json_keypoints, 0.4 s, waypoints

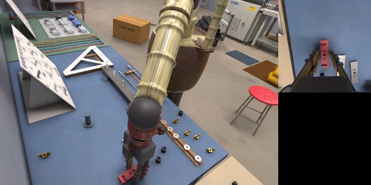R 544 618 23, 0 -1 -100, 25 -97 1, 42. Base. Camera 702 879 605, -36 -69 -63, -92 38 11
{"arm": {"points": [543.8, 618.7, 143.3, 536.1, 647.8, 23.1, 551.7, 588.3, 23.5]}, "base": [0.0, 0.0, 0.000]}

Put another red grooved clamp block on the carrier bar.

{"arm": {"points": [544.0, 618.9, 141.2, 539.0, 636.3, 21.0, 548.7, 599.4, 21.3]}, "base": [0.1, 0.5, 0.000]}
